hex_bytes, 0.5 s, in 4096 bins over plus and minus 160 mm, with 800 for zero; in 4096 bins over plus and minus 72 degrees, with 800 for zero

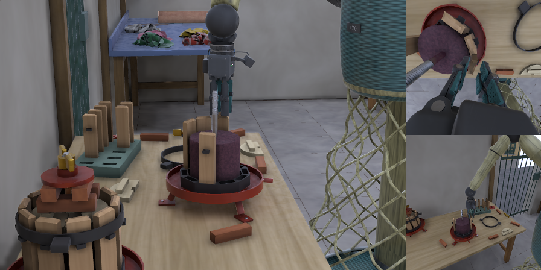R 49 399 1572, -1 100 0, 25 0 97, 26. Base. Camera 1363, 0 29 96, 100 0 0

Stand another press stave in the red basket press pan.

DBC9DF7918087FC7CFBCD800800800
